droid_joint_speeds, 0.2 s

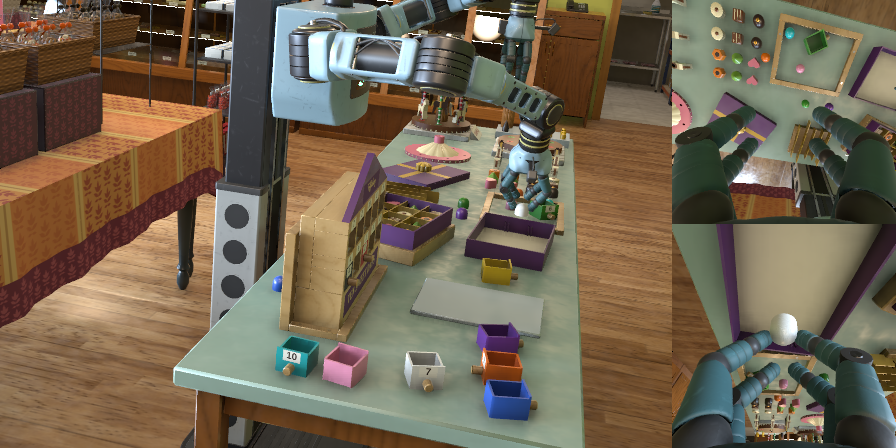R joints 97 28 -110 90 -71 57 48, 490 -28 101, -3 34 -94, -99 -10 -1, 20, tips 19 -18 131, 19 18 131, -19 12 129, -19 -12 129. L joints 121 64 -97 108 -71 105 -34, 423 281 315, 0 0 -100, 19 -98 0, 54, tips 19 35 131, 19 -35 131, -19 -35 131, -19 35 131. Torso joints 738. Base. Camera 484 -1783 582, -20 93 -32, 97 24 9

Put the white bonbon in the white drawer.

[-0.01, 0.74, 0.01, 0.19, 0.06, 0.25, -0.75, 0.95, 0.000, 0.000, 0.000, 0.000, 0.000, 0.000, 0.000, 0.000, 0.000, 0.000, 0.000, 0.000, 0.00, 0.00, 0.00, 0.00, 0.00, 0.00, 0.00, 0.52, 0.000, 0.000, 0.000, 0.000, 0.000, 0.000, 0.000, 0.000, 0.000, 0.000, 0.000, 0.000, 0.000, 0.000, 0.000, 0.00]
